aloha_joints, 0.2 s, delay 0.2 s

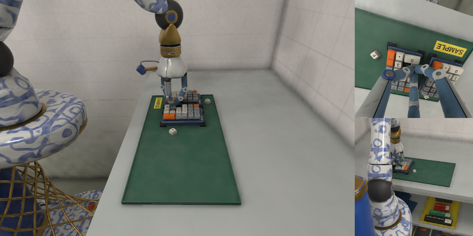R joints -12 32 1 102 -2 46 -61, 514 98 56, 0 -1 -100, 27 96 -1, 2, tips 0 -8 147, 9 6 147, -7 4 147. Torso joints 498. Base. Camera 554 -497 372, -4 84 -54, 100 3 -3
[-0.202, 0.552, 0.021, 1.787, -0.029, 0.808, -1.060, 0.02, 0.000, -0.008, 0.147, 0.009, 0.006, 0.147, -0.007, 0.004, 0.147, 0.498, 0.000, 0.000, 0.000]

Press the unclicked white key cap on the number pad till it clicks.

[-0.200, 0.572, 0.021, 1.788, -0.030, 0.788, -1.061, 0.00, 0.000, -0.002, 0.145, 0.003, 0.001, 0.144, -0.001, 0.001, 0.144, 0.498, 0.000, 0.000, 0.000]
